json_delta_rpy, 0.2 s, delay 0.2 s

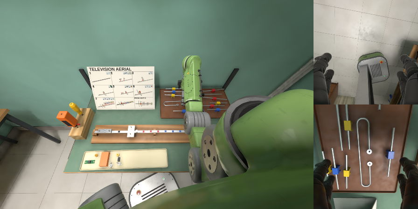R 500 -418 109, 0 -1 -100, -92 39 -1, 126, tips 19 -75 146, 18 74 147, -18 74 147, -18 -74 147. L 20 540 135, 0 0 -100, 96 -28 0, 126, tips 18 74 147, 18 -74 147, -18 -74 147, -18 74 147. Base. Head -25 55. Camera 97 -30 753, 52 -24 -82, -42 -91 0

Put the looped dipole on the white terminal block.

{"right": {"position": {"x": 0.3, "y": 0.8, "z": -4.4}, "grip": 0.84, "thumb": {"thumb_x": 0.0, "thumb_y": 5.0, "thumb_z": 0.4}, "index": {"index_x": 0.0, "index_y": -8.0, "index_z": 0.1}, "middle": {"middle_x": 0.0, "middle_y": -7.2, "middle_z": -0.2}, "ring": {"ring_x": 0.0, "ring_y": 7.0, "ring_z": 0.1}}}
